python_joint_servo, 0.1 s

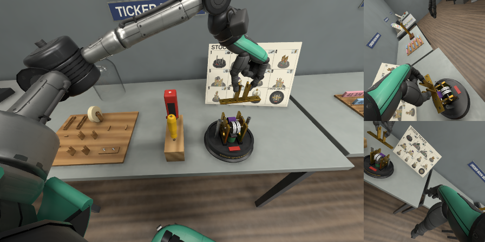R joints 27 66 21 120 83 -100 6, 418 -361 1097, 0 -1 -100, 94 35 0, 96, tips 15 -12 123, 21 106 124, 4 106 125, -13 107 122, -28 104 102. L joints 102 38 -76 97 97 -69 -2, 514 18 1067, -1 0 -100, -46 89 0, 12, tips 15 -28 124, 15 -66 125, 7 -45 63, -10 -43 56, -22 -42 51. Torso joints 231. Base. Head 24 38. Camera 140 34 1283, 62 32 -71, 40 -92 -6
right.servo_j([0.479, 1.159, 0.366, 2.095, 1.448, -1.744, 0.102])
right.gripper.move(0.096)
right.move_thumb(0.015, -0.012, 0.123)
right.move_index(0.021, 0.106, 0.124)
right.move_middle(0.004, 0.106, 0.125)
right.move_ring(-0.013, 0.107, 0.122)
right.move_little(-0.028, 0.104, 0.102)
left.servo_j([1.782, 0.661, -1.335, 1.690, 1.697, -1.198, -0.041])
left.gripper.move(0.012)
left.move_thumb(0.015, -0.028, 0.124)
left.move_index(0.015, -0.066, 0.125)
left.move_middle(0.007, -0.045, 0.063)
left.move_ring(-0.010, -0.043, 0.056)
left.move_little(-0.022, -0.042, 0.051)
torso.move(0.231)
base.move(0.000, 0.000, 0.000)
head.move(0.413, 0.668)

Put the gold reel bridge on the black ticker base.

right.servo_j([0.477, 1.157, 0.369, 2.096, 1.447, -1.745, 0.102])
left.servo_j([1.695, 0.670, -1.369, 1.717, 1.627, -1.113, -0.062])
left.gripper.move(0.000)
left.move_thumb(0.018, -0.061, 0.110)
left.move_index(0.021, -0.033, 0.110)
left.move_little(-0.021, -0.041, 0.051)
